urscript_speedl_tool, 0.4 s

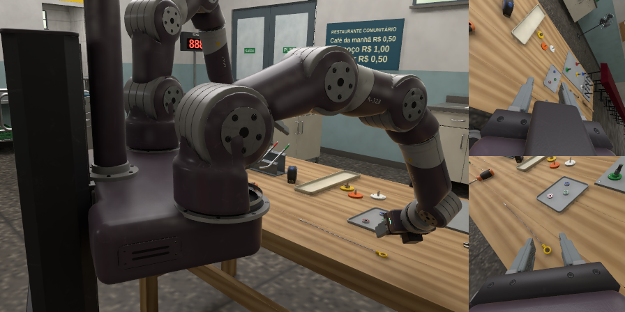R 402 405 898, -3 60 80, 100 -1 5, 49. L 135 213 1155, 73 55 40, 68 -60 -42, 52. Base. Camera 482, 0 24 97, 100 -2 0

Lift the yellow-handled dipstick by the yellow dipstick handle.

speedl(in_tool([-0.058, -0.013, 0.070, -0.03, 0.00, 0.03]), a=5) # right
rq_move(155) # right
speedl(in_tool([0.000, 0.000, 0.000, 0.00, 0.00, 0.00]), a=5) # left
rq_move(113) # left
set_base([0.000, 0.000, 0.000])
